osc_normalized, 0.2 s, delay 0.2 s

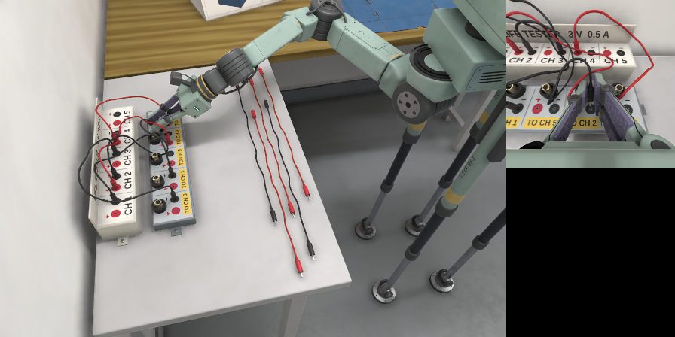R 887 -49 73, 83 8 -56, 9 -100 0, 10. Base. Camera 728 667 772, -7 -61 -79, -99 12 0

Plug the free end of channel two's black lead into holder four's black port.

[-0.013, -0.004, -0.030, 0.000, 0.000, 0.000, 0.87, 0.000, 0.000, 0.000]
